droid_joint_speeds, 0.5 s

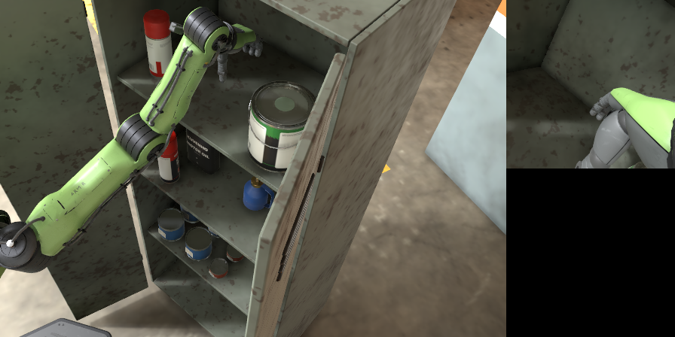R joints 112 31 46 -110 -16, 564 -484 562, 14 -5 -99, 94 -30 15, 90, tips 15 -6 124, 21 100 125, 4 99 125, -12 100 122. Torso joints 718. Camera -332 -718 1338, 61 11 -78, 26 -96 6

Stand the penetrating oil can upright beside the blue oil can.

[-0.52, -0.08, 0.99, 0.00, 0.72, 0.06, 0.000, 0.000, 0.000, 0.000, 0.000, 0.000, 0.000, 0.000, 0.000, 0.000, 0.000, 0.000, 0.000]
